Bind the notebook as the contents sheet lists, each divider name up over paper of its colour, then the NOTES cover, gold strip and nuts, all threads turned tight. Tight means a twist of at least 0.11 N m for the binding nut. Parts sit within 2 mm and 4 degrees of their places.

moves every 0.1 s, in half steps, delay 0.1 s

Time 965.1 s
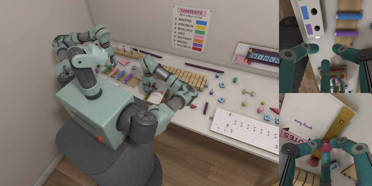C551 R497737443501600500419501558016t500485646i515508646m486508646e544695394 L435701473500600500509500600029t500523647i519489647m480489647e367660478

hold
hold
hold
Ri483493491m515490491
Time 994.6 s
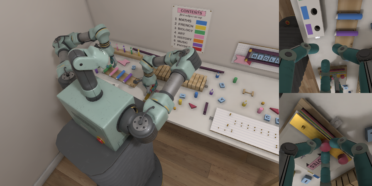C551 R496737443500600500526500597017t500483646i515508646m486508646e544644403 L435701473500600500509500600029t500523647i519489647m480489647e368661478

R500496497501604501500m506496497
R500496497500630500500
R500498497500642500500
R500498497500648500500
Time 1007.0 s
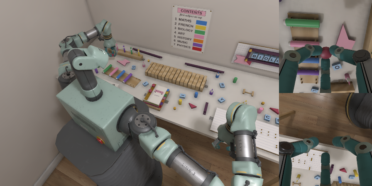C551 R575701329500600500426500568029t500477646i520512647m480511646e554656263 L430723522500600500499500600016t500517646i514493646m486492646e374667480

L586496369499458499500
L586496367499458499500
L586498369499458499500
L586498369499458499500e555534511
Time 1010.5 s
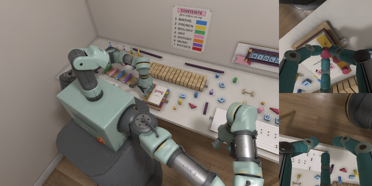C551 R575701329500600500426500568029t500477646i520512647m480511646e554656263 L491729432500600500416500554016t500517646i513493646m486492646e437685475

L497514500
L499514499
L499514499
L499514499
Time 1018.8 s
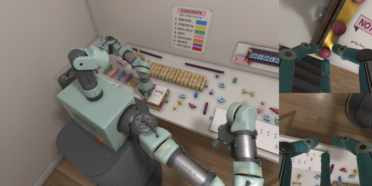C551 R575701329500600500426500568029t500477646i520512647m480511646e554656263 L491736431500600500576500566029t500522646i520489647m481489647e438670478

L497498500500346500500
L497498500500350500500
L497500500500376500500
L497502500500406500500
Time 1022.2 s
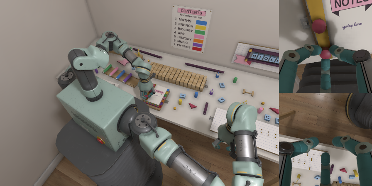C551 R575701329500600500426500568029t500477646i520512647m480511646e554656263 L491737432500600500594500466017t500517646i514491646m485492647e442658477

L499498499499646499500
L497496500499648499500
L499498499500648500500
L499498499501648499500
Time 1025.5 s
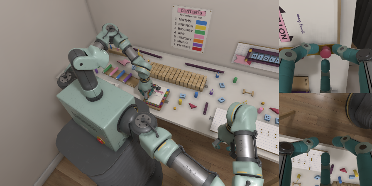C551 R575701329500600500426500568029t500477646i520512647m480511646e554656263 L491736432500600500518500402029t500522646i519489647m480488647e444649476

L497498500500342500500
L497498500500344500500
L497498500500344500500
L499498499500344500500
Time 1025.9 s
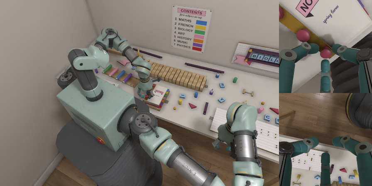C551 R575701329500600500426500568029t500477646i520512647m480511646e554656263 L491736432500600499584500446029t500522646i519489647m480488647e441656477

L499498499500342500500
L497498500500342500500
L497498500500342500500
L496498498500344500500
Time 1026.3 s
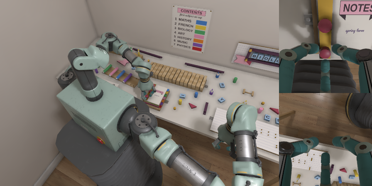C551 R575701329500600500426500568029t500477646i520512647m480511646e554656263 L491736432500600500597500525029t500522646i519489647m480488647e439664478

L496498498500344500500
L496498498500344500500
L497498500500342500500
L497498500499348501500
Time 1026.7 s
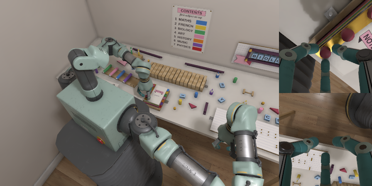C551 R575701329500600500426500568029t500477646i520512647m480511646e554656263 L491736432501600500547500588029t500522646i519489647m480488647e438672478

L497500500499372501500
L497502500500406500500
L497502500500442500500
hold
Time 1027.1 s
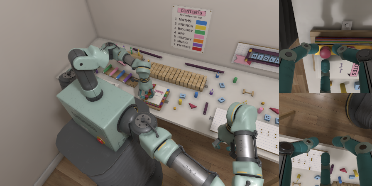C551 R575701329500600500426500568029t500477646i520512647m480511646e554656263 L491737432500600500484500599029t500522646i519489647m480488647e437679477

hold
hold
hold
hold
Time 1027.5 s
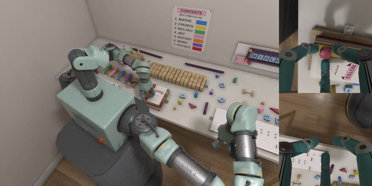C551 R575701329500600500426500568029t500477646i520512647m480511646e554656263 L491737432500600500476500597029t500522646i519489647m480488647e437680477

Lt500495500i495503500m505503500
hold
Lt500495500i495503500m505503500
Lt500495500m505503500
Lt500499500i497501499m502502499
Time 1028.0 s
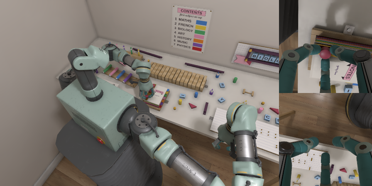C551 R575701329500600500426500568029t500477646i520512647m480511646e554656263 L491737432500600500476500597019t500517647i516491648m485491647e437679477

Lt500496498i493504497m506504497
Lt500495497i491505496m507504496
Lt500496498i493504497m506503497
L499498499500508500500
L499498499500522500500
L497498500500550500500m505503497
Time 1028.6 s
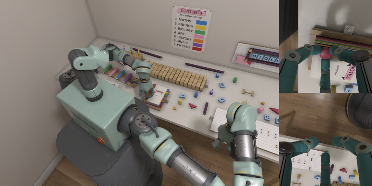C551 R575701329500600500426500568029t500477646i520512647m480511646e554656263 L491737432500600500479500598018t500517647i515491647m485491647e437679477

L497498500501586499500
L497498500501618499500
L499498499501636499500
L500498500500644500500
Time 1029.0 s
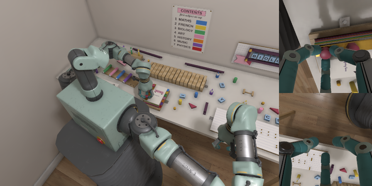C551 R575701329500600500426500568029t500477646i520512647m480511646e554656263 L491737432500600500530500595018t500517646i514491647m485492647e438673478

L500498500500646500500
L497498500500646500500
L497498500500648500500t500496498i494506496m507502497
L497498500500648500500t500495498m508503497
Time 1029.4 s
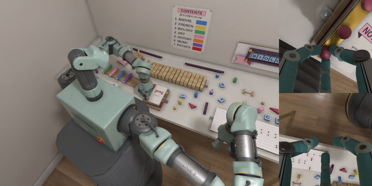C551 R575701329500600500426500568029t500477646i520512647m480511646e554656263 L491737432500600500588500548018t500517646i514491647m485492647e440665478

L497498500500648500500i493506496
L497498500500648500500m509503496
L497498500500648500500
L497498500500648500500
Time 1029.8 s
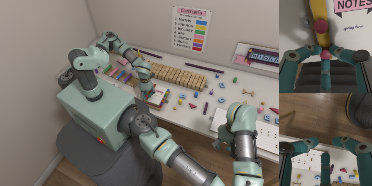C551 R575701329500600500426500568029t500477646i520512647m480511646e554656263 L491737432500600500596500472017t500517646i514492647m485492646e442657477

L497498500500648500500
L497496500500646500500
L497498500500646500500
L497498500500648500500
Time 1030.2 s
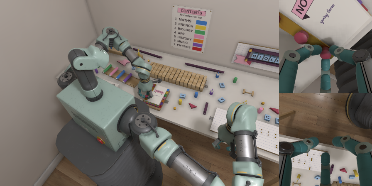C551 R575701329500600500426500568029t500477646i520512647m480511646e554656263 L491737432500600500550500413017t500517646i514492647m485492646e444650476

L497498500500648500500t500496498i496504497m506501498
L497498500500648500500i495504497
L497498500500648500500t500495498i494505497m507502497
L497496500500648500500
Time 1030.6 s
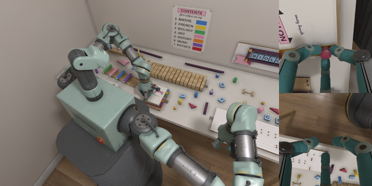C551 R575701329500600500426500568029t500477646i520512647m480511646e554656263 L491737432500600501475501403018t500517646i515492646m485491647e446644474

L497498500500648500500
L499496501500648500500i493505497m508503497
L497498500500648500500t500494497i492505496
L497496500500648500500
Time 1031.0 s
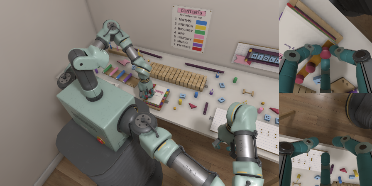C551 R575701329500600500426500568029t500477646i520512647m480511646e554656263 L491737432500600500414500449017t500517646i515492647m486492646e448638471

L497498500500648500500
L497496500500624500500
L497498500500584500500
hold
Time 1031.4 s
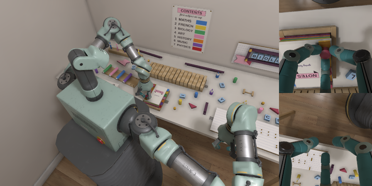C551 R575701329500600500426500568029t500477646i520512647m480511646e554656263 L491737432500600500401500514017t500517646i515492647m486491647e450634469

hold
hold
hold
hold
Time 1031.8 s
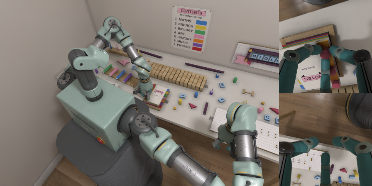C551 R575701329500600500426500568029t500477646i520512647m480511646e554656263 L491737432500600500402500522017t500517646i515492647m486491647e450634469

L499494499500494500500t500497499i496503498m504501498
L499494499500482500500t500499500i499500500m500500501
L499492499500442500500t500502500i501499500m499499500
L497494500500402500500t500503500i502499500m498499500
L497496500500368500500t500504499i503498499m497498499
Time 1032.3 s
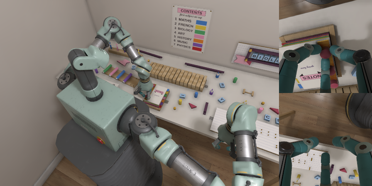C551 R575701329500600500426500568029t500477646i520512647m480511646e554656263 L491737432500600500400500507021t500519647i516491647m484491647e450635469

L497498500500352500500i503498500
L497498500500346500500i503498500m497498500
L497498500500344500500t500501500m498499500
L497498500500342500500
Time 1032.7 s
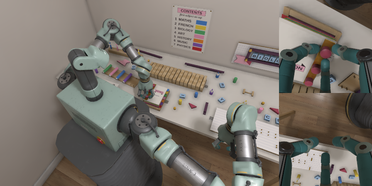C551 R575701329500600500426500568029t500477646i520512647m480511646e554656263 L491737432500600500423500437028t500522646i519489647m481489647e448640472

L497498500500342500500t500500501
L499498499501342499500
L497498500501342499500
L496498498500342500500
